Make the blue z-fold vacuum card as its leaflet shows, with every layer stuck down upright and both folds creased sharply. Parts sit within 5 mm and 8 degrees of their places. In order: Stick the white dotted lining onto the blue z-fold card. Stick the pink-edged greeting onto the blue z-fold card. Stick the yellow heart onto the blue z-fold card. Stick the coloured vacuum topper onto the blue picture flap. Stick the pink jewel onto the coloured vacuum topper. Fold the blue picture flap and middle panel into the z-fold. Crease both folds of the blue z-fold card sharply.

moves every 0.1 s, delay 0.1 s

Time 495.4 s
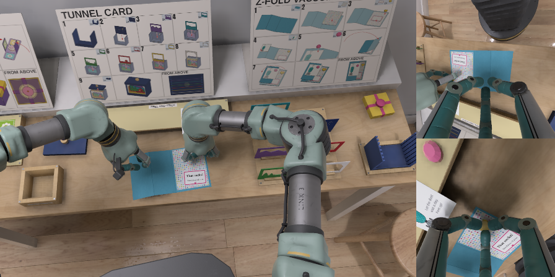C567 R494765349500600500517500401012t500485632i511507632m489506632e551674322 L453739331532594488427517434010t500513647i511494647m489493647e389652293

hold
hold
hold
R500500499503499500500
R500503498506498501500
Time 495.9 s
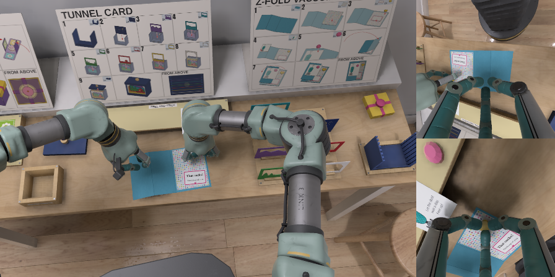C567 R494765350500600500517500401012t500485632i511507632m489506632e551674322 L453739331532594488427517434010t500513647i511494647m489493647e389652293

R500505497508497501500
R500506497508497501500
R500506498506498501500
R500506499
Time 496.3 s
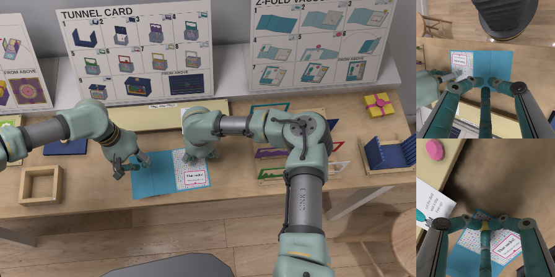C567 R493766350499600508520508402012t500485632i511507632m489506632e553675322 L453739331532594488427517434010t500513647i511494647m489493647e389652293

R500504499
hold
hold
Rt500502499i497498497m502498498 Lt500497500i497502500m503502500
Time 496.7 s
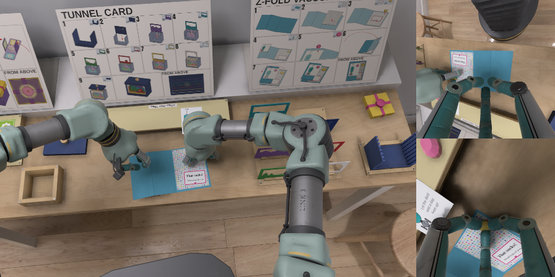C567 R493768350498599510520510403012t500485632i511507632m489506632e553677321 L453739331532594488427517434010t500513647i511494647m489493647e389652293

Rt500501500i499499499m501499500 Lt500492497i490506495m510506495
Rt500499500i501500500m499500500 Lt500497500i498501500m503502500
Rt500498500i502501500m498501500 Lt500491495i489506493m511506493
Rt500496500i503502500m497502500 Lt500502501i502499501m498499501
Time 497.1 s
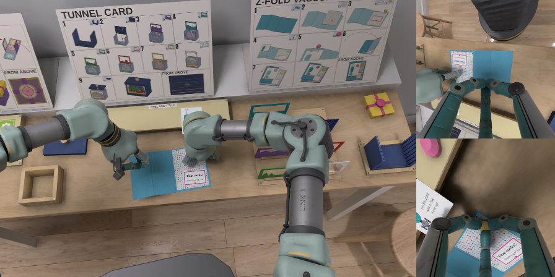C567 R493768350498599510520510403013t500484632i512507632m488506632e553677321 L453739331532594488427517434000t500508646i507496645m493496646e389652293

Rt500495500i505503500m495503500 Lt500501501i501499501m499499501
Rt500497500i505503500m495503500
hold
hold
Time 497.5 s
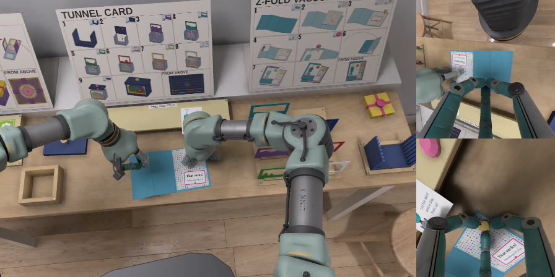C567 R493769350498599510520510403024t500479632i517510632m483509632e553677321 L453739331532594488427517434003t500510647i508495646m492495647e389652293

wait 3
L501499499500501500500
L507499502502505501500
R500497499 L514500505505511502500
R500489498 L521501508507516504500
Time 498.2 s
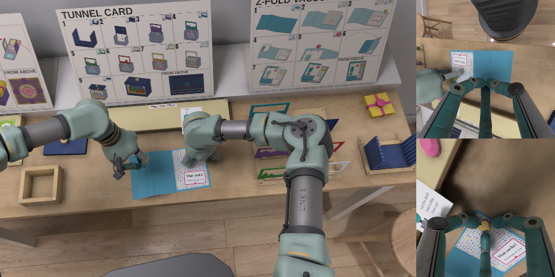C567 R493768350498599510520510403025t500479632i518510632m482510632e553677321 L454739332531594488425517436003t500510647i508495646m492495647e391653294

R501480497 L526502509508520504500
R502470496 L528502511509521505500
R504465495501499500500 L528502510509522504500
R512456495503496500500 L528502511510521505500
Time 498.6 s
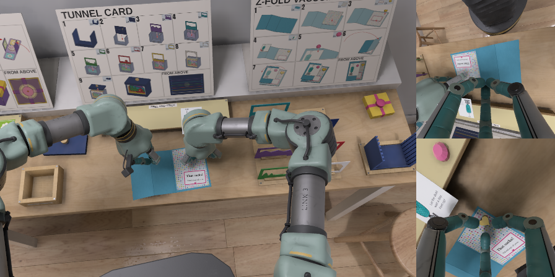C567 R494762349498599510520511403025t500479632i518510632m482510632e555671322 L462740336524597490412518457003t500510647i508495646m492495647e401654298

R520450494505493499500 L527502511510521504500e535507510
R528444494506490498500 L528502511510521504500e535505508
R533442494507489498500 L527502510509522505500
R539444495507488498500 L527503510509522505500
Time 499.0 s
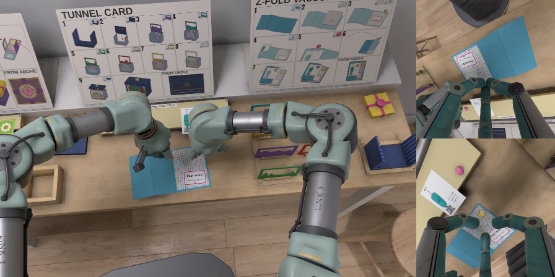C567 R501745348498599516529516406025t500479632i518510632m482510632e567659319 L472741340518598496403517482003t500510647i508495646m492495647e413656301

R544448496508487498500 L527503510509522505500
R551456497508486498500 L527503511510521504500
R556465497508486498500 L527504511510521504500
R560472498508487498500 L528508511510521504500
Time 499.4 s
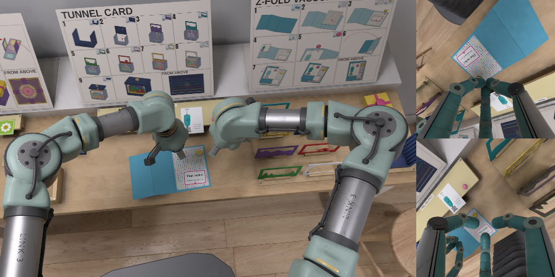C567 R516729347496597525543524413025t500479632i518510632m482510632e585651309 L481743345512599502401511510003t500510647i508495646m492495647e423659302

R558477498507488498500 L528514510509520504500
R549483498506490498500 L524522508507515503500
R536487499505493499500 L518528505504509502500
R520492499503496499500 L512530503
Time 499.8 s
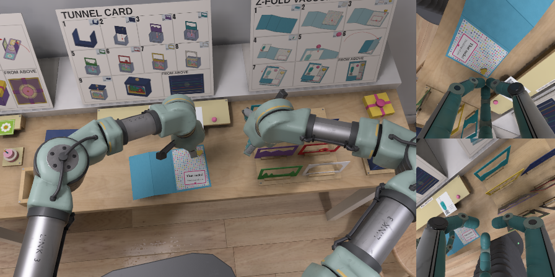C567 R534722347494595532554530421025t500479632i518510632m482510632e599652298 L489747348509599509405506530003t500510647i508495646m492495647e432664302

L508527501501502500500
L504517500
hold
R500499498 L500501498
